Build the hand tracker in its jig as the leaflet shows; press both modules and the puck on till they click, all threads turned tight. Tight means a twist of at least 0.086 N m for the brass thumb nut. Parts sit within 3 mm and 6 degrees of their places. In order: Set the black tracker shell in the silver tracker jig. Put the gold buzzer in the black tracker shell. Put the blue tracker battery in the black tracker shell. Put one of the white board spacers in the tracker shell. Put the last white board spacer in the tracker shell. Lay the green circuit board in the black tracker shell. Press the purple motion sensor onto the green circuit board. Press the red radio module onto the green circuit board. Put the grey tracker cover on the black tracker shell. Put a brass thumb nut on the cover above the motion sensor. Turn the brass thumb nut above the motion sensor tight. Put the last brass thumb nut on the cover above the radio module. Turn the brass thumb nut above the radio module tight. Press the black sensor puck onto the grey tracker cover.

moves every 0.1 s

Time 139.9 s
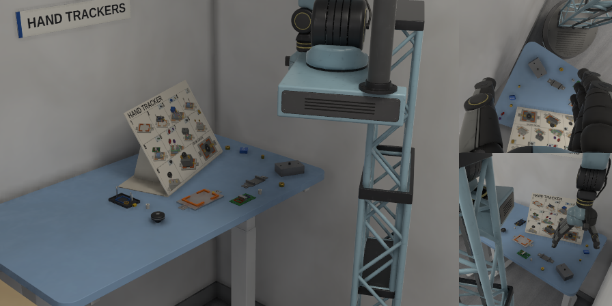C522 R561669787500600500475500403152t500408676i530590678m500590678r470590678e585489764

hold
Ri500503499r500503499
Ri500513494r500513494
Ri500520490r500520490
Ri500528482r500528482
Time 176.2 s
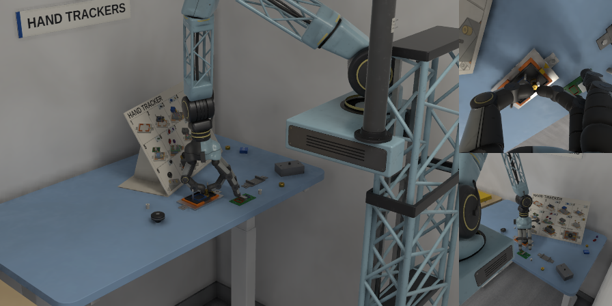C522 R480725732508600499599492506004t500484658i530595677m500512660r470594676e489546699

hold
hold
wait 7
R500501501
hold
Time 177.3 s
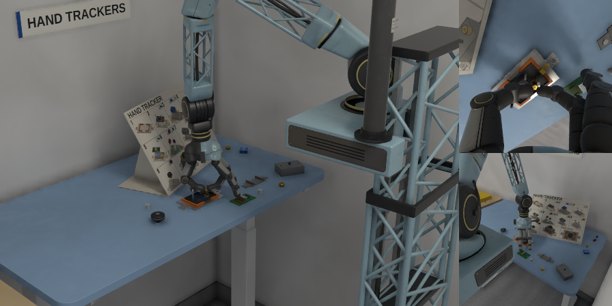C522 R480726732508600499599492506004t500484658i530595677m500512660r470594676e489546699

R500502500
R500502500
hold
R501501501
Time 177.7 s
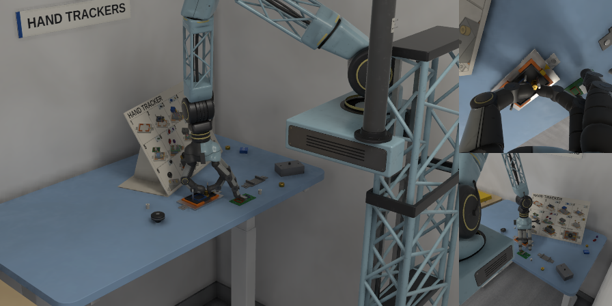C522 R480726732508600499599492506004t500484658i530595677m500512660r470594676e489547700

hold
hold
R499500500
hold
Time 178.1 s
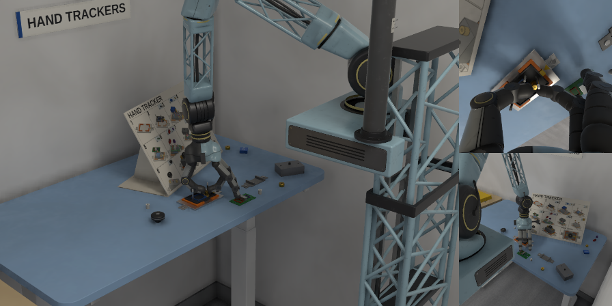C522 R480727732508600499599492506004t500484658i530595677m500512660r470594676e489547700

R500500499
hold
R501501500
hold
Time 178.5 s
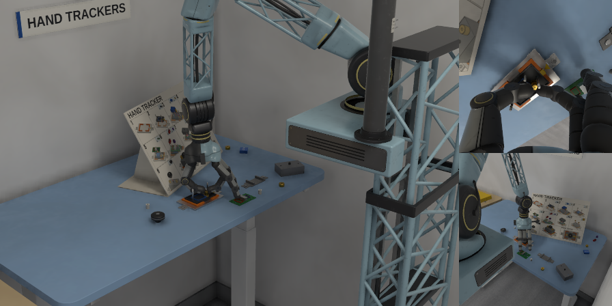C522 R480727732508600499599492506004t500484658i530595677m500512660r470594676e489547700

hold
R500501500
R500502500
hold
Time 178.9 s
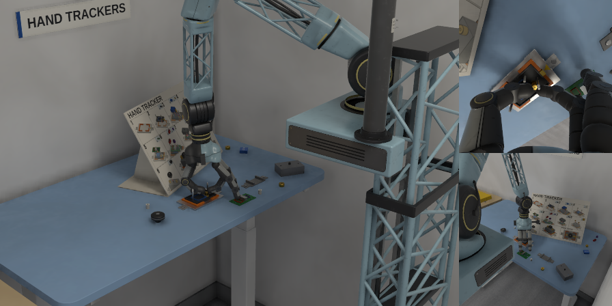C522 R480727732508600499599492506004t500484658i530595677m500512660r470594676e489548701

hold
hold
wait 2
Rt500503498m500496498
R500500500t500500499m500499500
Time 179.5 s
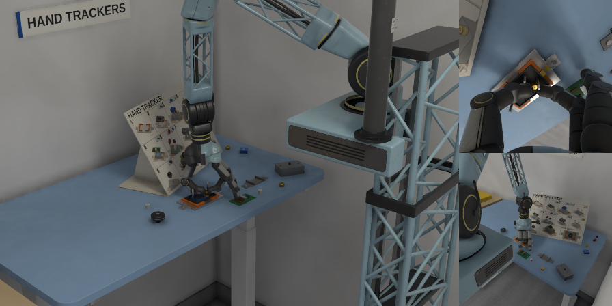C522 R480727732508600499599492506005t500484658i530595677m500512660r470594676e489548701

Rt500499500m500501500
hold
R500499500t500498500m500502500
R500498500t500497500i500509496m500504500r500509496
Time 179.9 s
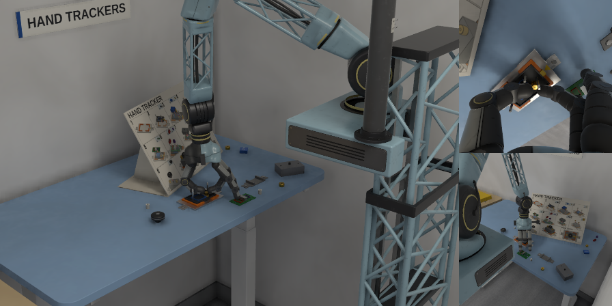C522 R480727732508600499599492506007t500483658i530595677m500513660r470594676e489548700

R500492500t500494500i500517491m500507500r500516492
R501485501t500491500i500517490m500510500r500521488
R502476505501500502500t500489501i500514491m500511500r500519487
R504472509502500503500t500488500i500511492m500512500r500514490
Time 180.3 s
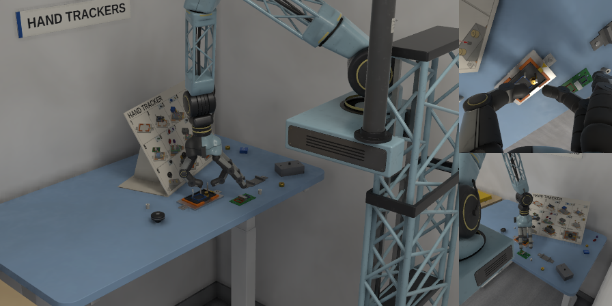C522 R480720733506600500600494506026t500474658i530614666m500524660r470616663e492542699

R505478513504500504500i500511491m500509500r500510492
R505489514506500505500i500507494e514485511
R505495514506500506500i500505496e514489522
R506496515506501506500i500505496e518489532
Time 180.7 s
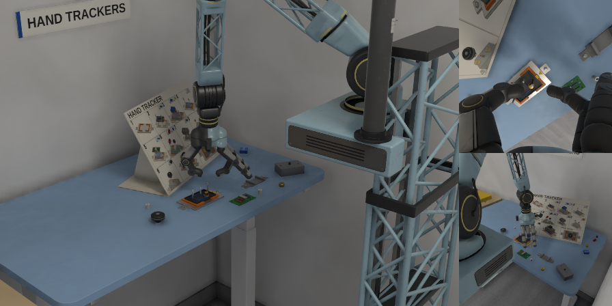C522 R482715740498600508600501506040t500467657i530622660m500531660r470624657e498535704

R508495515507501506500i500504496r500501499
R507495518507501506500
R509496523508501506500i500502498e524494543
R509496527509501506500i500503497e520498536
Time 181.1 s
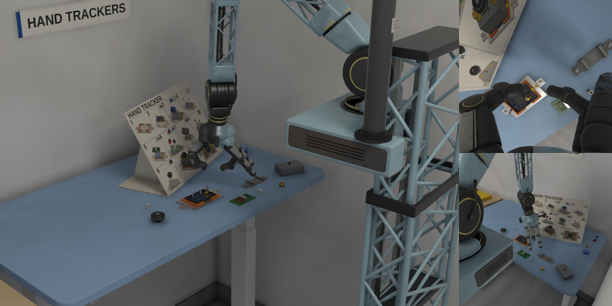C522 R486713749490598519599509505041t500466658i530621660m500531660r470625657e508531722

R509496528509501506500e517500531
R512497536508502505500i500505496e515501528
R516498546507502503500e514503526
R517499554507503501500i500504496e513504524
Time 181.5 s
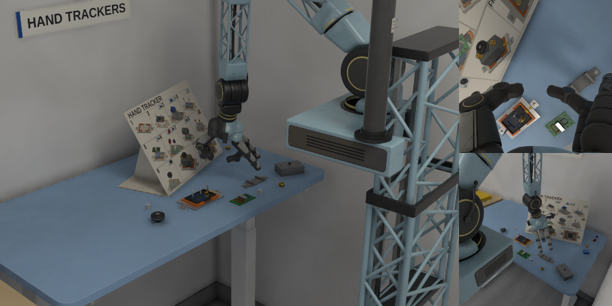C522 R491712766485594531599514504041t500466658i530625657m500531660r470625657e515531734

R518499556506504499500i500501499e510505521
R518501555504504498500e508506519
R517502555503503498500e507508519
R518504555503503498500
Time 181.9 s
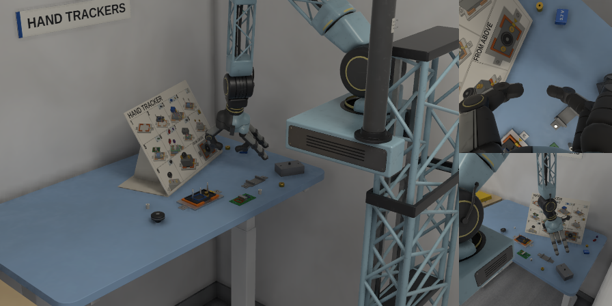C522 R498712790489592537599512499041t500466658i530625657m500531660r470625657e519534743

R518504555502503498500
R517505555498504497500
R517506556494504495500
R514507552489503495500
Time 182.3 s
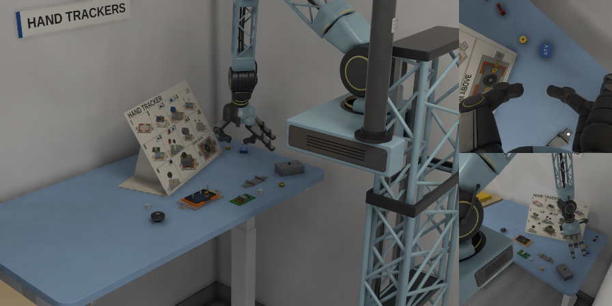C522 R506715814496595532600506494041t500466658i530625657m500531660r470625657e520540750

R512508544484502495500e497523519
R511508539482502496500e503526526
R511509535483501496500e508529531
R508512529485501497500
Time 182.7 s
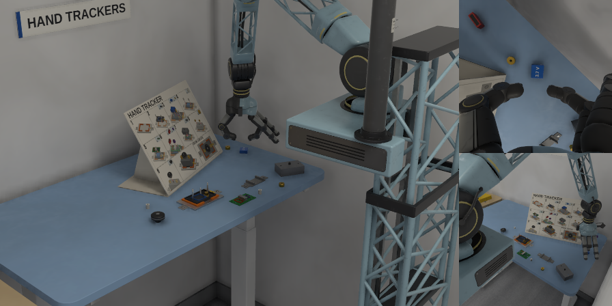C522 R511719829503600507600497491041t500466658i530625657m500531660r470625657e521551761

R506514520490501498500
R504514512494500500500
R501510504
R500505501
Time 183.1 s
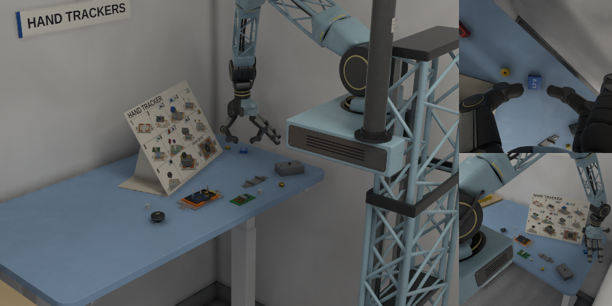C522 R512724834504600499600496491041t500466658i530625657m500531660r470625657e523560768

R500502499
R500501500
hold
R500500500
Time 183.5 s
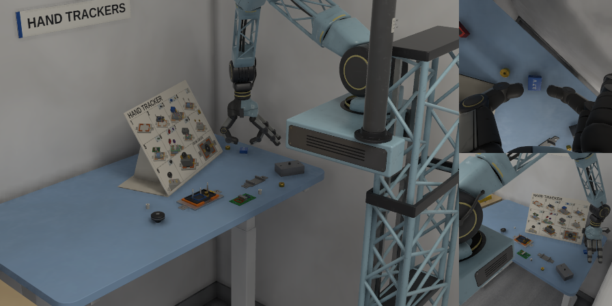C522 R512724834504600499600496491041t500466658i530625657m500531660r470625657e523560769

hold
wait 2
R500502498t500503500m500497500
R500504496t500506500m500495500
R500507496m500495500
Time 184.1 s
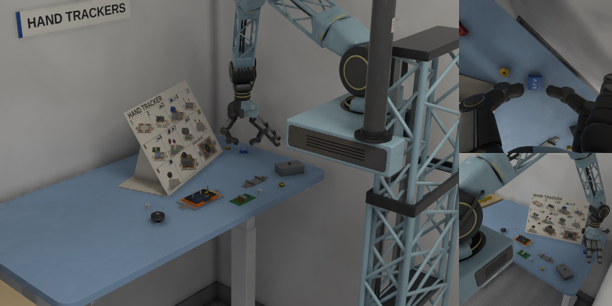C522 R512725833504600500600496491037t500469658i530625657m500529660r470625657e522560769

R500509497m500495500
R500509498t500503500m500495500
R500508499m500495500
R500506500t500503500m500495500
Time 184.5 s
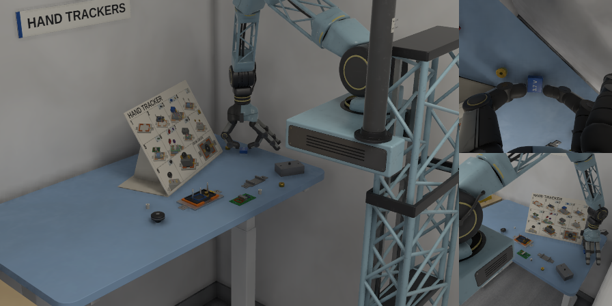C522 R512729832504600499600496491027t500473658i530625657m500523660r470625657e522563769

R500505500t500503500m500495500
Rt500504500m500495500
Rt500499500m500499500
Rt500501499i500498502m500496498r500498502
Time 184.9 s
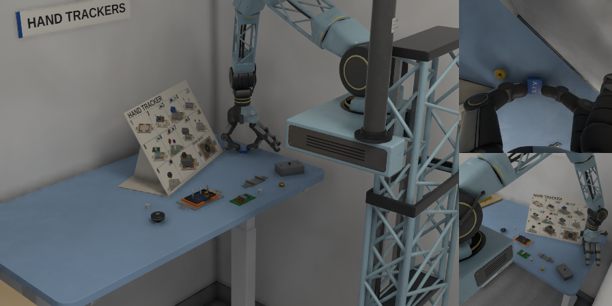C522 R512730832504600500600496491023t500474658i530625657m500520661r470625657e522563770

R500501500t500502498i500494505m500495497r500494505
R500499500i500493506r500493506
R500496500t500504499i500494505m500495498r500492506
R500492500i500492506m500494498r500492506
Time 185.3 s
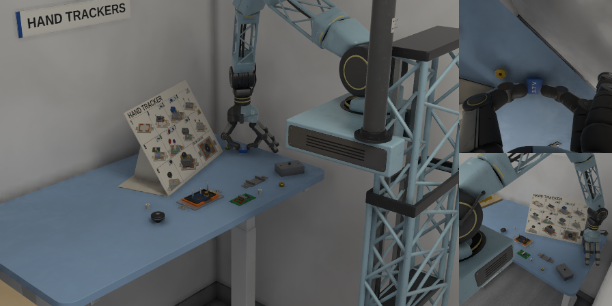C522 R512729832504600500600496491022t500474658i530618663m500519660r470617663e522563770

R500488500t500505498i500492506m500493497r500492506
R500487500i500492506m500492497r500492505
R500488500t500506497i500492505m500491496r500492505
R500490500i500492505r500492505
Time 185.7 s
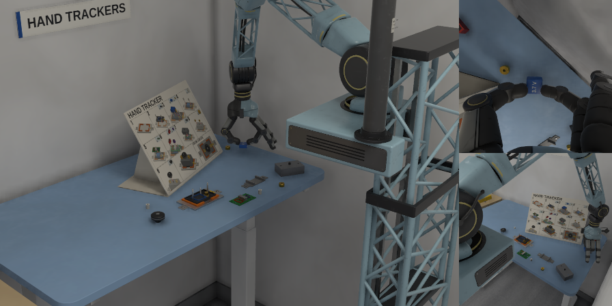C522 R512724832504600500600496491022t500474658i530608670m500519660r470607669e522559768

R500493500r500492505
Ri500493504r500492505
Rr500492504
hold
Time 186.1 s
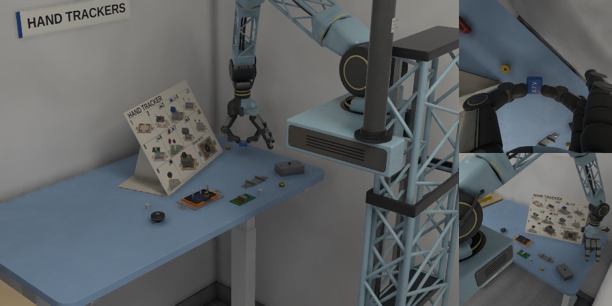C522 R512722832504600500600496491022t500474658i530601674m500519660r470598675e522558767

Ri500496502
R500498499r500497501
R499493497501500500500
R498488494503500500500
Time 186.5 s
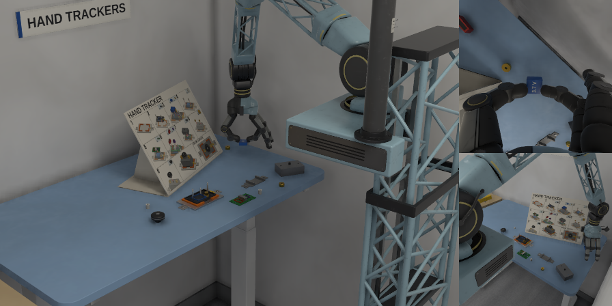C522 R512721832504600501600496491022t500474658i530598675m500519660r470595676e522557766

R495484485508501501500
R493483476513503503500i500498500
R489483467517504504500
R488485462519505505500
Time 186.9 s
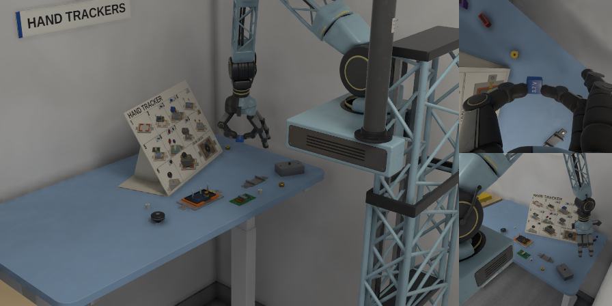C522 R508714821499598520599504487022t500474658i530596676m500519660r470594676e521545756

R486487455518507507500i500498501
R484488449514509508500
R482490446509509508500
R480493445503509508500
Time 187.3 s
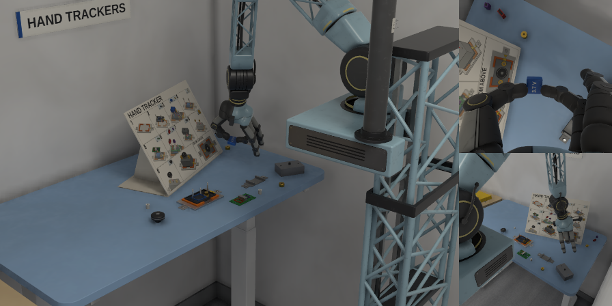C522 R500709800492592538595519476022t500474658i530594676m500519660r470594676e521534745

R480495445498510508500
R481496445496510508500
R480497445495509507500
R479499445495509507500
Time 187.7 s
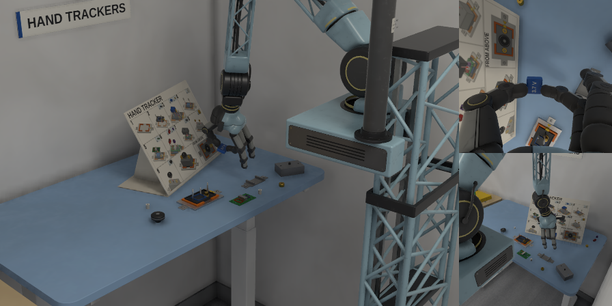C522 R492707776487593535588527461022t500474658i530594677m500519660r470594676e522530740

R479501445494509506500
R480502446493509506500e493499490
R481504447490509503500
R481506449487508500500
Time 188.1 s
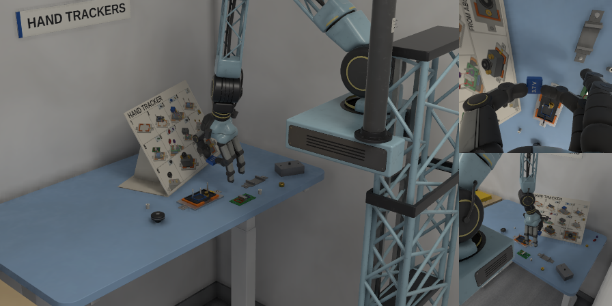C522 R484709752485595526580527446022t500474658i530594677m500519660r470594676e518529735

R483506458487507498500
R489505473490504497500
R493504485493502498500
R495504490494501498500
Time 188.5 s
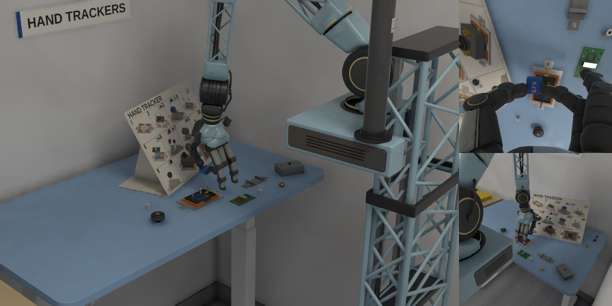C522 R479711741489598514577517439022t500474658i530594677m500519660r470594676e510529722

R496504491494502497500
R494503488495501497500e476507453
R494503487495502497500e480508460
R496503490495502497500e485509470
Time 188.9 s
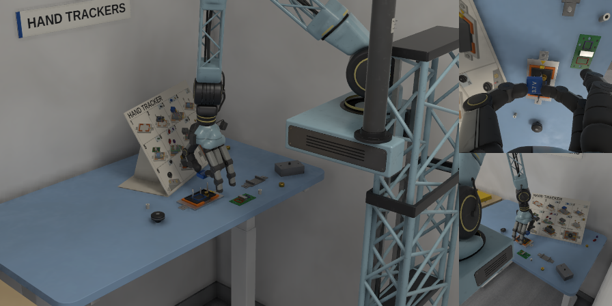C522 R477712736494600506576509436022t500474658i530594677m500519660r470594676e501532705

R495504490495502497500e487510476
R494512483494501496500e480519474
R492521478492501495500e474528473
R493525484494501496500e478528487
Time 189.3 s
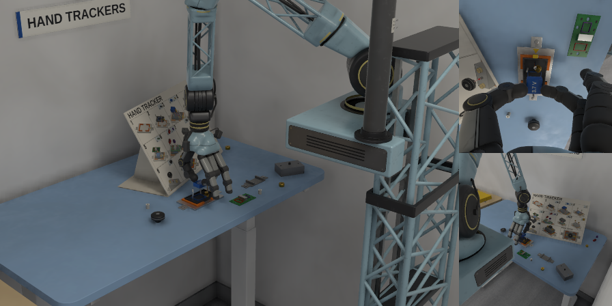C522 R474719728500600497575498434022t500474658i530594677m500519660r470594676e493540694

R497523494e487520504
R500515500500500500500e494511510
R500508501
hold
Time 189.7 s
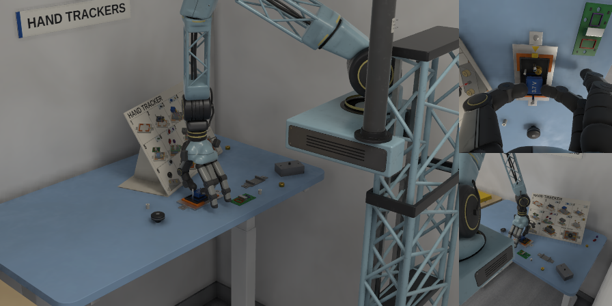C522 R474725728501600496575497434022t500474658i530594677m500519660r470594676e489546695

hold
hold
hold
hold
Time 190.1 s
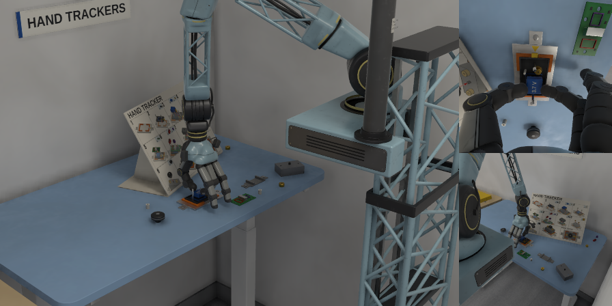C522 R474725728501600496575497434022t500474658i530594677m500519660r470594676e489546695

hold
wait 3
R500502501
R500503501
R500503501
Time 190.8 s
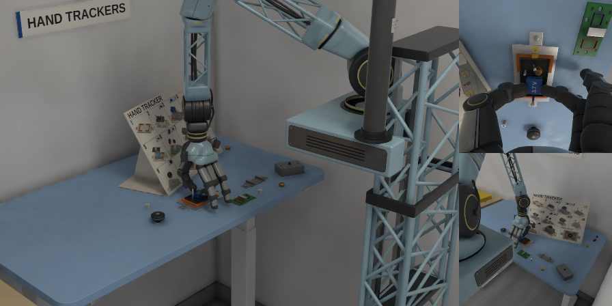C522 R474725728501600496575497434022t500474658i530594677m500519660r470594676e489547696

R500502501
R500502501
R500502500
R500502500
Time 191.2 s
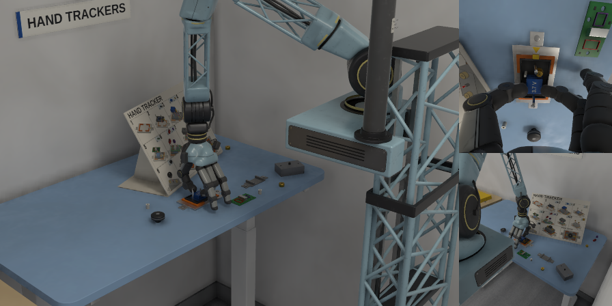C522 R474726728501600496575497434022t500474658i530594677m500519660r470594676e488547697

hold
hold
R499500500
hold
R500500499
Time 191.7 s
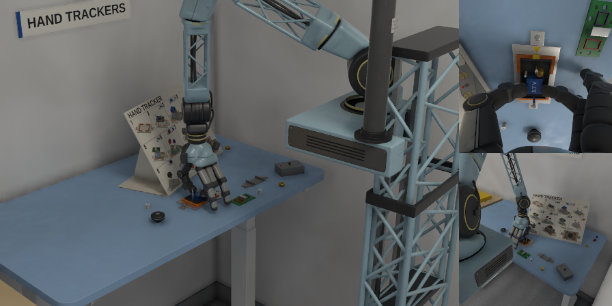C522 R474727728501600496575497434022t500474658i530594677m500519660r470594676e488548697

hold
R501500500
hold
R500501501
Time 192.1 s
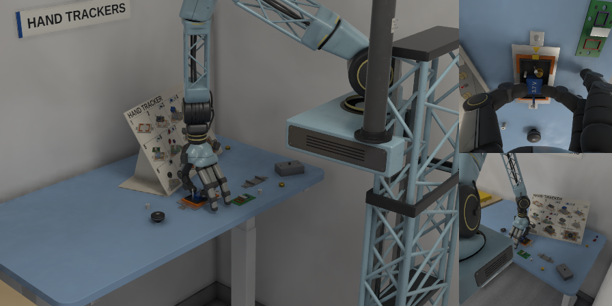C522 R474727728501600496575497434022t500474658i530594677m500519660r470594676e488548697

R500502500
R500502500
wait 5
Rt500503499m500495498
Rt500500501m500499500
Rt500499500m500501500
R500501500
hold
R500499500t500499500
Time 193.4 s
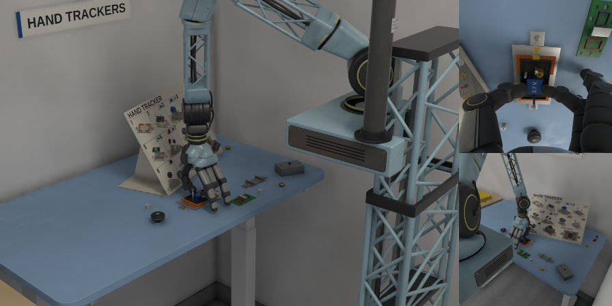C522 R474727728501600496575497434023t500474658i530594677m500520660r470594676e488548697

R501493500
R500486500i500506497m500501500r500506497
R496477498503499502500t500501500i500516491m500502500r500518491
R493473497506496504500t500502500i500520489r500520489
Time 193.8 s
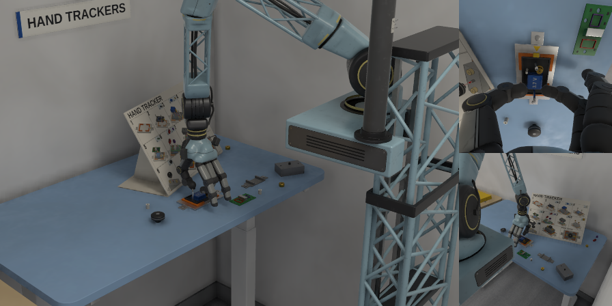C522 R473722728500600498575499434025t500473658i530599674m500521660r470601673e490543694

R491479496507494505500i500520488r500519488
R492489496507493504500t500502500i500516489r500512491
R491494497507492504500i500510492r500510492
R490494496507491505500r500507494
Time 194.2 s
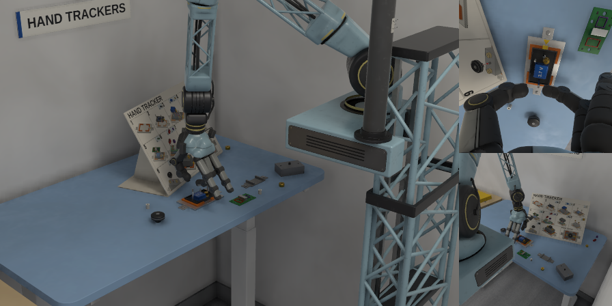C522 R469715727493599507581510443024t500475658i530621660m500522660r470620661e496536694

R492494496506492505500i500503497
R489494497506490504500e514492532
R478493493507480502500i500503497e503497502
R468494488507471500500
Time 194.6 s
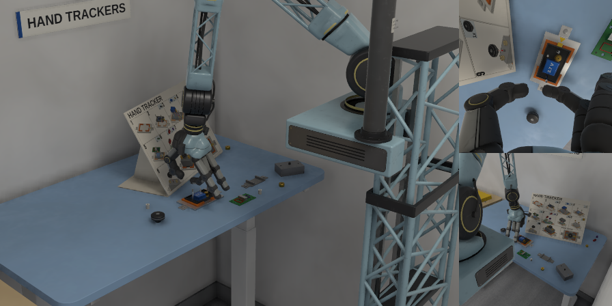C522 R463713725485598515590520461023t500476658i530621660m500522660r470624657e500533703

R464497487506469498500
R465501489506470497500i500504496
R467503490505472497500
R473505492501479495500
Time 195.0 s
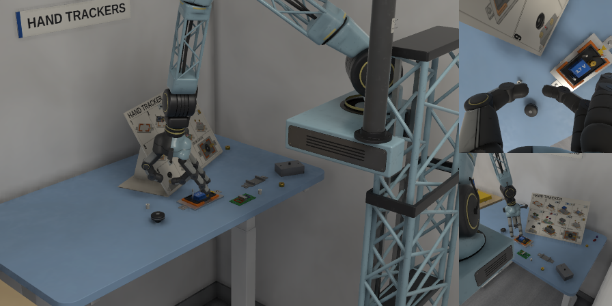C522 R448713720482597516598517506023t500476658i530622659m500522660r470624657e494537684

R480506495498485492500i500503497e485521462
R483506496497489491500e486521471
R485506497497490490500i500503497e487522480
R485509497496490489500
